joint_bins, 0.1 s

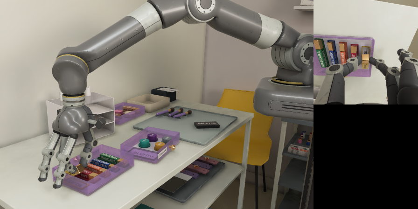R joints -40 64 4 57 -23 69 -57, 597 484 74, 0 1 -100, 14 99 1, 16, tips 0 -22 175, 30 97 176, 0 18 178, -30 95 176. Torso joints 775. Base. Camera 91 1086 460, 38 -88 -26, -92 -40 1

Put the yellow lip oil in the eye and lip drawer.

128 128 128 127 128 128 128 6 128 125 129 128 128 128 128 133 129 128 128 128 128 128 128 128
